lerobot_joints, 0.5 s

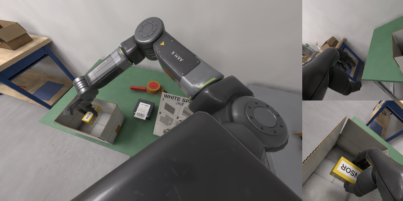R joints 96 6 -117 89 77 -41 54, 434 104 166, -19 -4 -98, 73 66 -17, 40, tips 15 19 124, 20 74 125, 4 74 125, -12 73 122, -28 72 109. L joints -23 72 38 115 86 -52 -7, 423 419 335, 32 -11 -94, -88 32 -34, 40, tips 15 -20 125, 21 -74 125, 4 -75 125, -12 -74 122, -27 -77 109. Torso joints 377. Base. Head -34 57. Camera 51 -35 676, 45 -31 -84, -55 -83 0
{"right_j1.pos": 96.2, "right_j2.pos": 5.5, "right_j3.pos": -116.8, "right_j4.pos": 89.1, "right_j5.pos": 76.7, "right_j6.pos": -41.1, "right_j7.pos": 53.6, "right_grip.pos": 42, "right_thumb_x.pos": 14.8, "right_thumb_y.pos": 19.2, "right_thumb_z.pos": 124.1, "right_index_x.pos": 20.4, "right_index_y.pos": 74.3, "right_index_z.pos": 125.2, "right_middle_x.pos": 3.7, "right_middle_y.pos": 74.2, "right_middle_z.pos": 125.1, "right_ring_x.pos": -12.1, "right_ring_y.pos": 73.2, "right_ring_z.pos": 121.8, "right_little_x.pos": -27.8, "right_little_y.pos": 71.8, "right_little_z.pos": 109.3, "left_j1.pos": -23.3, "left_j2.pos": 72.0, "left_j3.pos": 38.1, "left_j4.pos": 115.4, "left_j5.pos": 85.9, "left_j6.pos": -52.4, "left_j7.pos": -6.7, "left_grip.pos": 41, "left_thumb_x.pos": 15.1, "left_thumb_y.pos": -19.6, "left_thumb_z.pos": 124.7, "left_index_x.pos": 20.9, "left_index_y.pos": -73.8, "left_index_z.pos": 125.2, "left_middle_x.pos": 4.3, "left_middle_y.pos": -74.7, "left_middle_z.pos": 125.1, "left_ring_x.pos": -12.4, "left_ring_y.pos": -74.3, "left_ring_z.pos": 121.5, "left_little_x.pos": -27.5, "left_little_y.pos": -77.1, "left_little_z.pos": 109.4, "t1.pos": 376.7, "forward.pos": 0.0, "left.pos": 0.0, "turn_left.pos": 0.0, "pan.pos": -33.6, "tilt.pos": 56.8}

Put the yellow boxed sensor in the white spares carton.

{"right_j1.pos": 82.0, "right_j2.pos": 4.1, "right_j3.pos": -116.8, "right_j4.pos": 80.8, "right_j5.pos": 64.4, "right_j6.pos": -38.8, "right_j7.pos": 54.0, "right_grip.pos": 27, "right_thumb_x.pos": 15.6, "right_thumb_y.pos": 38.2, "right_thumb_z.pos": 120.1, "right_index_x.pos": 21.0, "right_index_y.pos": 63.0, "right_index_z.pos": 123.2, "right_middle_x.pos": 3.9, "right_middle_y.pos": 69.0, "right_middle_z.pos": 123.8, "right_ring_x.pos": -12.5, "right_ring_y.pos": 70.5, "right_ring_z.pos": 120.7, "right_little_x.pos": -27.6, "right_little_y.pos": 71.7, "right_little_z.pos": 109.4, "left_j1.pos": -23.3, "left_j2.pos": 72.1, "left_j3.pos": 38.2, "left_j4.pos": 115.4, "left_j5.pos": 86.0, "left_j6.pos": -52.5, "left_j7.pos": -6.7, "left_grip.pos": 41, "left_thumb_x.pos": 15.2, "left_thumb_y.pos": -19.7, "left_thumb_z.pos": 124.7, "left_index_x.pos": 20.8, "left_index_y.pos": -73.8, "left_index_z.pos": 125.2, "left_middle_x.pos": 4.3, "left_middle_y.pos": -74.7, "left_middle_z.pos": 125.0, "left_ring_x.pos": -12.3, "left_ring_y.pos": -73.6, "left_ring_z.pos": 121.2, "left_little_x.pos": -27.5, "left_little_y.pos": -77.2, "left_little_z.pos": 109.4, "t1.pos": 375.4, "forward.pos": 0.0, "left.pos": 0.0, "turn_left.pos": 0.0, "pan.pos": -33.6, "tilt.pos": 56.8}
